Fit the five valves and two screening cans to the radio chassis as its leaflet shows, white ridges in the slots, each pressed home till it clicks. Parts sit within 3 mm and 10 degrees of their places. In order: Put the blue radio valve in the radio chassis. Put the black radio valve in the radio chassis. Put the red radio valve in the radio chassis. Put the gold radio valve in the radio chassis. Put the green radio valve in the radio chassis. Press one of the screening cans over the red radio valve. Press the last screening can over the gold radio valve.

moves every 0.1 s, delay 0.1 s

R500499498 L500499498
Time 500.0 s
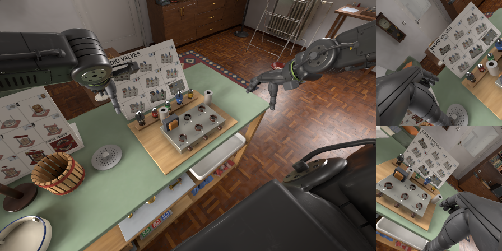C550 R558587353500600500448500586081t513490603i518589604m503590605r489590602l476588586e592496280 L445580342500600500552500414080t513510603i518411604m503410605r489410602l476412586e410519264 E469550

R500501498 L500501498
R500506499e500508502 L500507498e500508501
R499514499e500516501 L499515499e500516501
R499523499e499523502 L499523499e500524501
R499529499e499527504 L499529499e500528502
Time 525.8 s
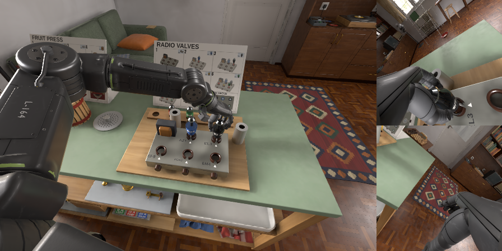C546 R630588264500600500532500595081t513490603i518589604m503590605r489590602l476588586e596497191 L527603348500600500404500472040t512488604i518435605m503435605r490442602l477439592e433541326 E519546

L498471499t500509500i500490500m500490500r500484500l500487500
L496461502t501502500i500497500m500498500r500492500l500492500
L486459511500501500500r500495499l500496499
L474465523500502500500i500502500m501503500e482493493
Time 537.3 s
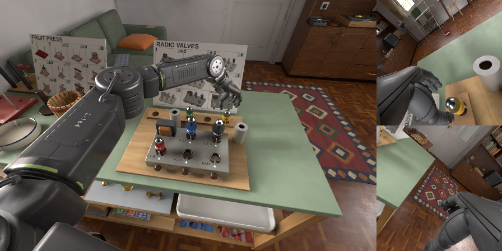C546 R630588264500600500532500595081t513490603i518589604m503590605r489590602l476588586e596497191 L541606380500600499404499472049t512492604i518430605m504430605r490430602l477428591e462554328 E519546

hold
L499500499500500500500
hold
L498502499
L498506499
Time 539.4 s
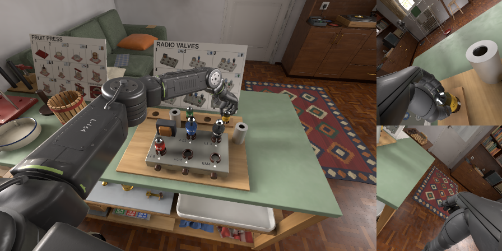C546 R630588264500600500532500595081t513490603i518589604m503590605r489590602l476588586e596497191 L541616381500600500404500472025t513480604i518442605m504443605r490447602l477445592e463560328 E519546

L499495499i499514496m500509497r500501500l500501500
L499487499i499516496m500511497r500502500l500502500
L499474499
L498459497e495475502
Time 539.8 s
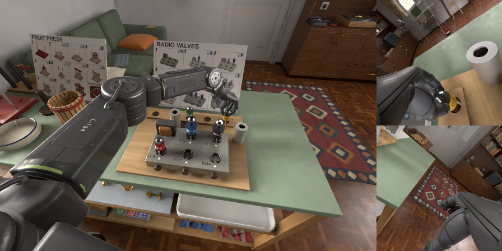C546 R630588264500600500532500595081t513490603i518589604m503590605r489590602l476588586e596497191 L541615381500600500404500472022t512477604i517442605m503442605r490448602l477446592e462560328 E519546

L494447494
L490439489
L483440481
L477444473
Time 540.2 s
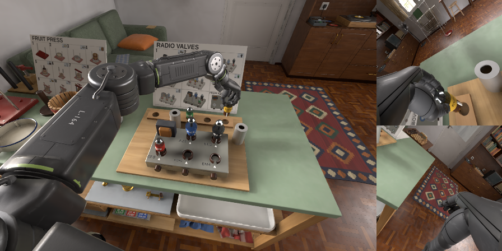C546 R630589264500600500532500595081t513490603i518589604m503590605r489590602l476588586e597497191 L540599379500600500404500472022t512478604i517442605m502443606r490449602l477447592e458551329 E519546

L469453464e454468495
L463464457e448472491
L458476452e443479487
L456487449e444487485
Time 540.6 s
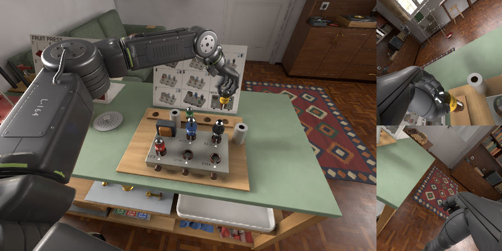C546 R630588264500600500532500595081t513490603i518589604m503590605r489590602l476588586e596497191 L531582368500600501404501472022t512478604i517442605m502443606r490449602l477447592e442539327 E519546

L455496447e444494482
L455503447e447499480
L456510447e449504478
L457518449e452509477
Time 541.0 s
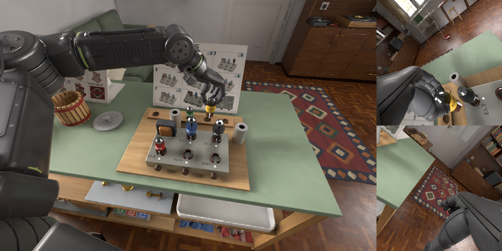C546 R630588264500600500532500595081t513490603i518589604m503590605r489590602l476588586e597497191 L516579351501600501404501472022t512478604i517442605m502443606r490449602l477447592e422535321 E519546

L462527454
L469536463t501478492m501509496
L478538474
L487535484
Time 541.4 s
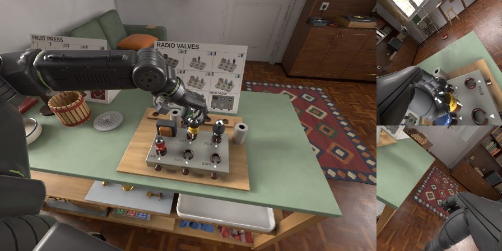C546 R630588265500600500532500595081t513490603i518589604m503590605r489590602l476588586e597497192 L503587335501600501404501472022t512478604i517442605m502443606r490449602l477447592e407540314 E519546

L494524492
L497513496
hold
L499501499
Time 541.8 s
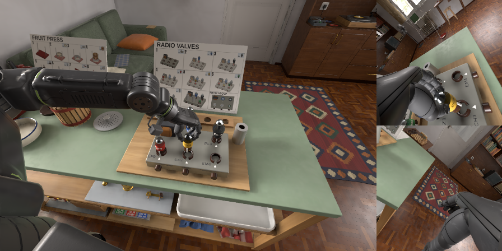C546 R630588265500600500532500595081t513490603i518589604m503590605r489590602l476588586e597497192 L500597331500600500404500472022t512478604i517443605m503443605r490449602l477447592e404544312 E519546

hold
hold
hold
L500505498t502476491i500516495m501510496
L501510497t502474490m501511495
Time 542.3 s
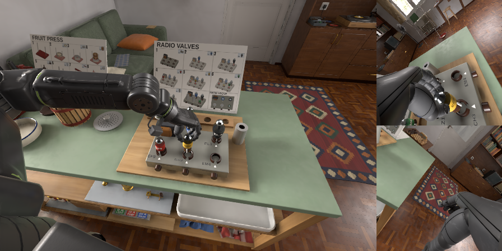C546 R630588265500600500532500595081t513490603i518589604m503590605r489590602l476588586e597497192 L500598331500600500404500472022t511478604i517443605m503443605r490449602l477447592e404544312 E519546

L501514498i500517494
L500514499t503474490
L499514499
L499513499
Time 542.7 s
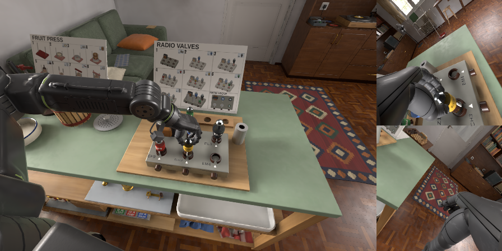C546 R630588265500600500532500595081t513490603i518589604m503590605r489590602l476588586e597497192 L500602331500600500404500472022t510478604i518443605m503443605r490449602l477447592e405546313 E519546

L499513499
L499514499e503502502
L499516500
L498517501
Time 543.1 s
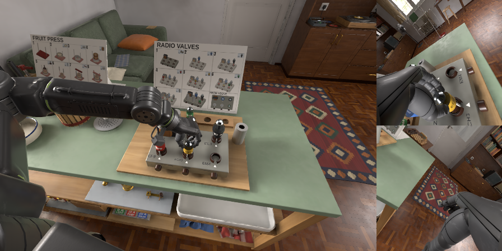C546 R630588265500600500532500595081t513490603i518589604m503590605r489590602l476588586e597497192 L500605331501600500404501472022t510478604i518444605m503443605r490449602l477447592e405547314 E519546

Lt505472489i499514495m501509497
L498512500
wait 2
L499506500
L499501500
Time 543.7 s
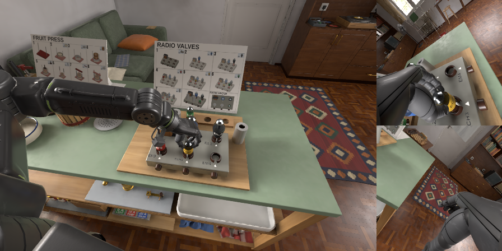C545 R630588265500600500532500595081t513490603i518589604m503590605r489590602l476588586e597497193 L500606332501600501404501472022t510478604i518443604m503442604r490449602l477447592e405547314 E519546

L499498500
L499496500
L499496499
hold
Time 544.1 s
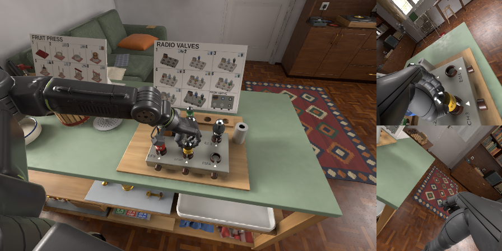C546 R630588265500600500532500595081t513490603i518589604m503590605r489590602l476588586e597497192 L500606331500600500404500472022t510477604i518443605m503442605r490449602l477447592e405547313 E519546

hold
hold
L500501499
L500504499t503480493i499512497m500508498
L500504499t501493498i500504499m500503499
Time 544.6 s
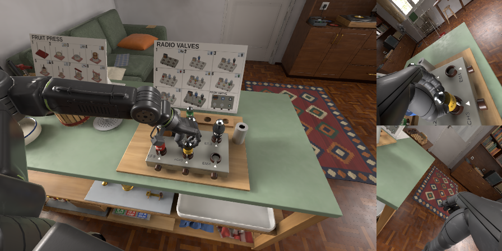C546 R630588264500600500532500595081t513490603i518589604m503590605r489590602l476588586e597497191 L500606331500600500404500472022t510477604i518443605m503442605r490449602l477447592e405547313 E519546

Lt500501500i500499500m500499500r500499500
Li500499500m500498500r500498500l500498500
L499502500t501501500i500498500m500498500r500497500l500497500
L499494499t501501500i500497500m500497500r500497500l500496500
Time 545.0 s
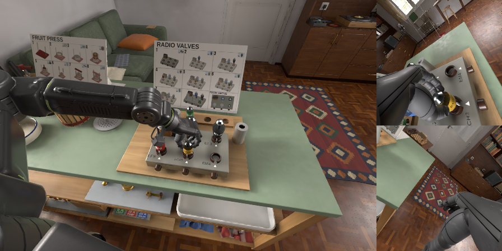C546 R630588265500600500532500595081t513490603i518589604m503590605r489590602l476588586e597497192 L500606331500600500404500472026t510480604i518441605m503440605r490447602l477446592e405547314 E519546

L499483500t501506500i500494500m500495500r500493500l500493500
L499467502500501500500t501512500i500488500m500490500r500486500l499485500
L499456507500502500500t501511500i499491500l500487500
L500454521500503500500t501507500i499495500r500489500l501492500
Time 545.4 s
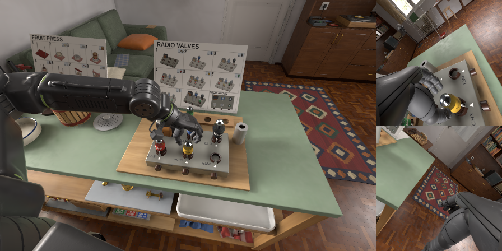C546 R630588265500600500532500595081t513490603i518589604m503590605r489590602l476588586e597497191 L500599332500600500404500473042t511488604i519432605m503433605r490437602l476435592e404545313 E519546

L501461538500504500500l501496500e512485506
L502479552500505500500t501500501r500497500
L502496561500505500500
L501513563500506500500
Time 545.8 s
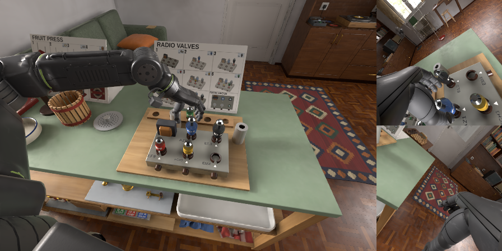C546 R630588265500600500532500595081t513490603i518589604m503590605r489590602l476588586e597497192 L500588345500600500403500478050t512492604i518430605m503430605r489429602l477428592e407541314 E519546

L501521563501506500500
L501527562501506500500e534517520
L501529561501505500500
L501530557501504500500
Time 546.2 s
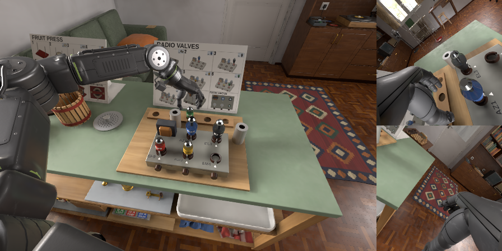C546 R630588264500600500532500595081t513490603i518589604m503590605r489590602l476588586e597497191 L501595367500600499401500485049t512491605i518430605m503430605r489429602l477428592e417545321 E519546

L501529551502503500500
L500526538502502500500
L500521526
L499513513
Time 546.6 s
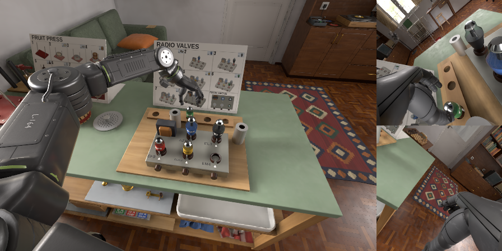C546 R630588264500600500532500595081t513490603i518589604m503590605r489590602l476588586e596497191 L501604384500600499401500489049t512491605i518430605m503430605r489429602l477428592e431553326 E519546

L499507505
hold
hold
L499500499500500500500
hold
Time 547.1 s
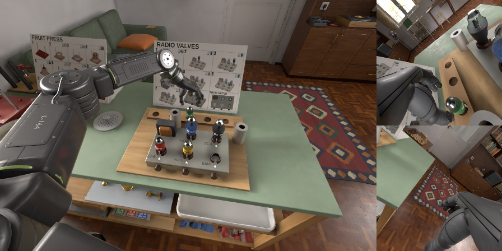C546 R630588264500600500532500595081t513490603i518589604m503590605r489590602l476588586e596497191 L502606387500600500401500489049t512491605i518430605m503430605r489429602l477428592e434555327 E519546

hold
L499504499
L499510499
L499517500
L499521500t500498500i500503500m501503500r500503500l500502500
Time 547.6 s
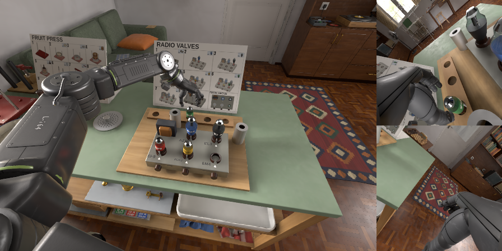C546 R630588264500600500532500595081t513490603i518589604m503590605r489590602l476588586e596497191 L502609387500600500401500489049t512491605i518430605m503430605r489429602l477428592e435556327 E519546

L500521500t500496500i500506500m501505500r500505500l500505500e506509501
L500517499r500505500e504506500
L500510498t500496500i500505500m500505500r500505500l500504500
L499504499t500496500i500505500m500505500r500505500l500504500
